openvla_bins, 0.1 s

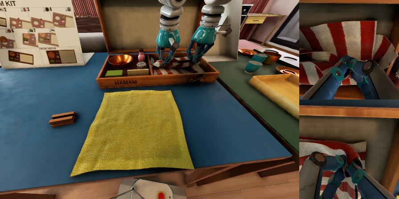R 204 -173 443, -1 68 73, -62 57 -54, 3, tips 0 -10 120, -3 0 124, 0 6 123, -11 0 116. L 71 -165 432, 6 57 82, -63 66 -42, 2, tips 0 3 123, 4 0 127, 0 -12 119, -10 0 116. Base. Head 8 45. Camera 253, 0 -71 -71

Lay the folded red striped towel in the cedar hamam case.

127 129 131 133 128 129 0 128 128 128 128 128 128 128 128 128 128 128 128 127 132 130 126 128 128 0 128 128 128 128 128 128 128 128 128 128 128 128 128 128 128 128 128
